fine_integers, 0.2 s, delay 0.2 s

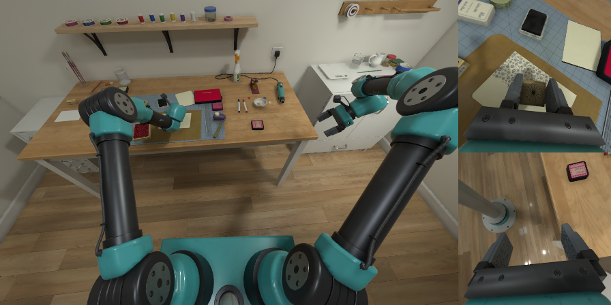R 599 -465 184, 0 71 -70, 100 0 0, 88. L 854 326 61, 69 40 -60, 51 -86 1, 41. Camera 43 -2 742, 59 -1 -81, -2 -100 0
59851,-46499,18434,-17517,-17625,-7332,8778,85425,32589,6121,-25305,-7016,-12591,4098

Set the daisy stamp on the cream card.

59846,-46489,18438,-17516,-17627,-7328,8778,85246,33080,4339,-25310,-7015,-12587,2998
